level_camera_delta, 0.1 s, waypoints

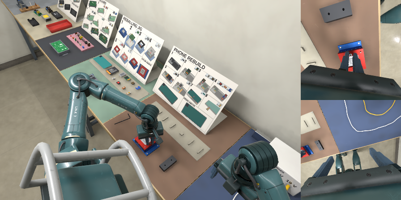R 240 618 213, 0 100 0, 59 0 -81, 110. L 8 837 511, 1 100 0, -98 1 -22, 12. Base. Camera 890, 1 73 68, 100 -1 0

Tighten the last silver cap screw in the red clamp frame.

R500500500 L500500500500476500488 B500499500
